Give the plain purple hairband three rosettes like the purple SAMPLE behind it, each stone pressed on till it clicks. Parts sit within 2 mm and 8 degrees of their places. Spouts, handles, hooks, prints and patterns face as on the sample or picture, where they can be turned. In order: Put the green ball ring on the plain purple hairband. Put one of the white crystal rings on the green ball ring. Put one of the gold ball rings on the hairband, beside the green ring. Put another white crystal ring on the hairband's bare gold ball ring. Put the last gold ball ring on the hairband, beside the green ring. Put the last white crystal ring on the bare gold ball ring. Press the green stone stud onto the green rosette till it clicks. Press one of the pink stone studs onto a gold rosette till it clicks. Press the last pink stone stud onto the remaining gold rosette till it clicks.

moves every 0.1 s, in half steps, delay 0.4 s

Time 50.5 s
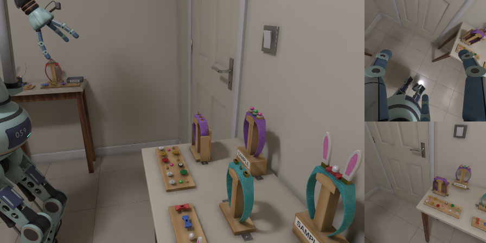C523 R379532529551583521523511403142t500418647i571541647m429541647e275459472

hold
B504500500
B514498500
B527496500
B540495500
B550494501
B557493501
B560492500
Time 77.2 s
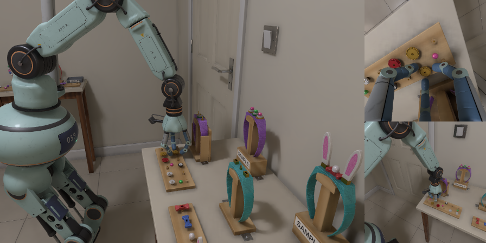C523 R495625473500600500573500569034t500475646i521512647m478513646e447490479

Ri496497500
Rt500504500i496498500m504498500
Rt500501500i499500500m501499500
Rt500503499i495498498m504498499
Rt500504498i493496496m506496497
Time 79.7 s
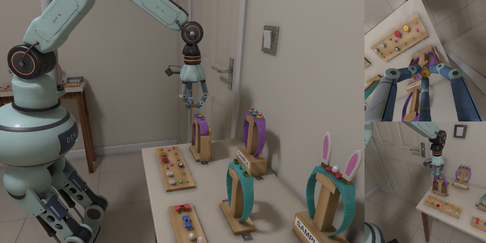C523 R512580483500600500573500568022t500481646i516509646m483510646e436475485

R500508500
R499506498
R499504498
R500502500
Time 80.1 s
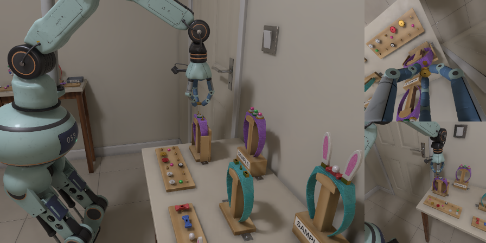C523 R516580485500600500573500568022t500481646i516509646m483510646e439478486

hold
hold
Ri493498497m506496497
hold
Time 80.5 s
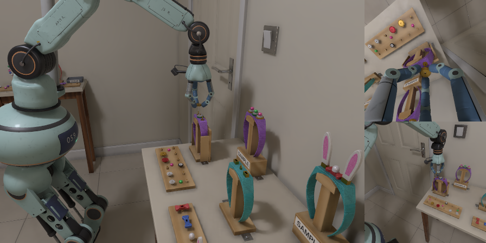C523 R516581485500600500573500568022t500482646i517508646m483510646e439479486

hold
R500502500
R500506500
R500510500
R500512500
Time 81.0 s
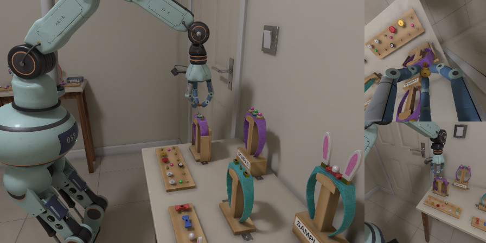C523 R516581485500600500573500568022t500482646i516509646m483510646e439479486

R500510500i495496498
R500510500
R500510500
R500510500
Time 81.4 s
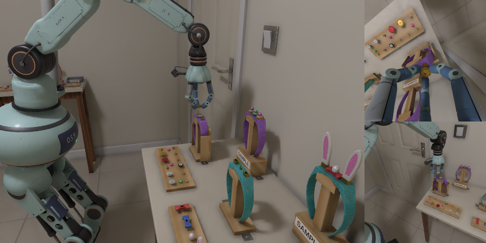C523 R516583485500600500573500568022t500482646i516509646m483510646e439479486

R500510500
R500510500
R500510500
R500510500
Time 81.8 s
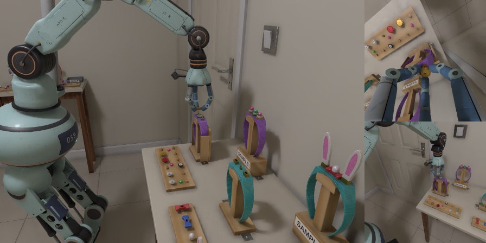C523 R516585485500600500573500568022t500482646i516509647m483510646e440480486

R500508500
R500506500
R500506500
R500506500
